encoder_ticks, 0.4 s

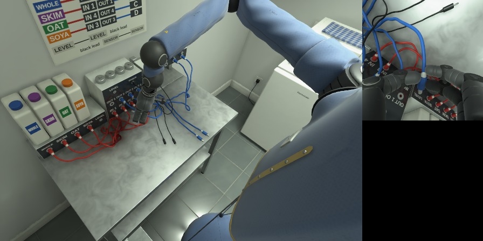R joints 96 29 -106 117 -73 -18 54, 714 -52 148, 29 3 -96, -52 84 -13, 6, tips 0 -14 157, 15 13 159, -15 15 160. Torso joints 792. Base. Camera 244 391 898, 31 -55 -77, -80 -59 10
3140,2374,844,3377,1213,1844,2661,6,0,-14,157,15,13,159,-15,15,160,792,0,0,2048

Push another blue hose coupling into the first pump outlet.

3194,2223,744,3188,1190,1970,2974,0,0,-5,152,15,6,156,-15,5,155,793,0,0,2048
